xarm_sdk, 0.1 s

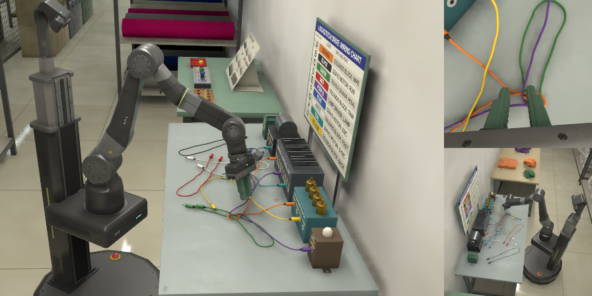R 600 90 92, 29 -6 -95, -18 -98 0, 21. Base. Camera 1137 -1179 921, -40 81 -43, 88 47 5
arm.set_servo_cartesian([600.3, 89.9, 91.7, 179.8, -17.3, -10.1])
arm.set_gripper_position(165)
base.move(0.0, 0.0, 0.0)

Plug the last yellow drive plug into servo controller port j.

arm.set_servo_cartesian([547.8, 87.4, 84.2, 180.0, -17.1, -25.1])
base.move(0.2, 0.1, 0.0)
